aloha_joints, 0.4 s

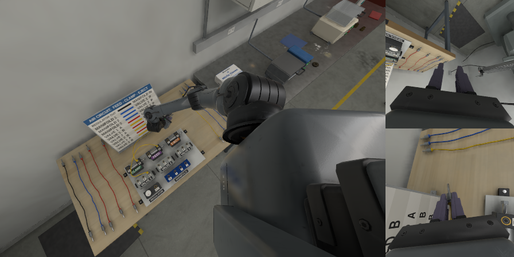R joints 18 36 -34 61 -69 -82 32, 354 -498 82, -21 -63 -75, -83 52 -20, 13. L joints -48 27 -8 130 10 -38 7, 301 277 216, 68 -1 -73, 19 97 16, 31. Torso joints 736. Base. Head -87 67. Camera 163 -58 964, 2 -39 -92, -100 -5 0
[-0.845, 0.475, -0.135, 2.270, 0.174, -0.662, 0.116, 0.33, 0.314, 0.625, -0.596, 1.069, -1.205, -1.430, 0.565, 0.14, 0.736, 0.000, 0.000, 0.000, -1.519, 1.173]

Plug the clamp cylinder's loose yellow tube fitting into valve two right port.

[-0.845, 0.473, -0.136, 2.270, 0.177, -0.662, 0.113, 0.33, 0.054, 0.865, -0.493, 1.734, -1.116, -1.255, 0.804, 0.00, 0.736, 0.000, 0.000, 0.000, -1.519, 1.173]
